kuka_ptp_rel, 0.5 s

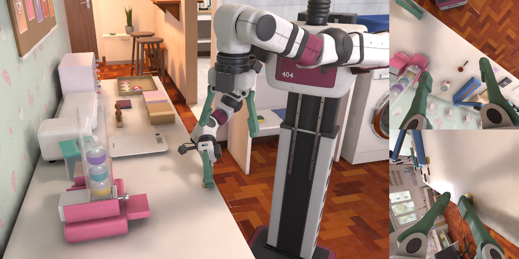R joints -22 18 104 -109 38 38, 373 -184 28, 75 47 -48, -51 -6 -86, 17. L joints 98 -1 21 -160 110 -149, 541 -47 311, 2 -1 -100, -6 100 -1, 100. Torso joints 766. Camera 1128 225 597, -78 -47 -42, -52 86 0

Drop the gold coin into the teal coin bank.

R: PTP_REL {A1 -7.22, A2 2.47, A3 1.30, A4 9.25, A5 -6.12, A6 -6.28}
R: GRIP(17.9)
L: PTP_REL {A1 0.13, A2 -0.06, A3 -0.17, A4 0.02, A5 -0.07, A6 0.01}
